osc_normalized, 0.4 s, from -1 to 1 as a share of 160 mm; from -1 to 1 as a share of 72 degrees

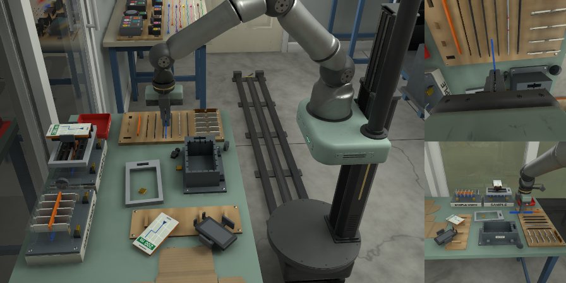R 625 142 941, 0 0 -100, -100 1 0, 2. Base. Camera 571 1276 1674, -7 -81 -58, -100 8 1

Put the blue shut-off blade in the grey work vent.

[-0.314, 0.439, 0.058, 0.000, 0.000, 0.000, 1.00, 0.000, 0.000, 0.000]
